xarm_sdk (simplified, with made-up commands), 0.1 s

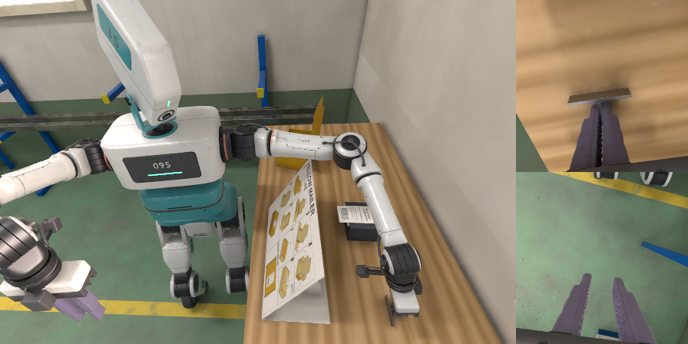R 494 -115 252, 0 0 -100, 3 100 0, 31. L 462 625 21, 5 23 -97, -98 18 0, 3. Base. Camera 748 269 820, -76 0 -65, 6 100 -7
right.set_servo_cartesian([493.7, -115.1, 251.7, 180.0, -0.1, 178.5])
right.set_gripper_position(203)
left.set_servo_cartesian([462.0, 625.4, 21.5, -179.9, 13.7, -100.5])
left.set_gripper_position(20)
base.move(0.0, 0.0, 0.0)

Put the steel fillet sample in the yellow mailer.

right.set_servo_cartesian([493.5, -115.0, 251.8, 179.9, -0.1, 178.5])
left.set_servo_cartesian([462.2, 625.4, 40.9, -179.7, 13.7, -100.5])
left.set_gripper_position(0)
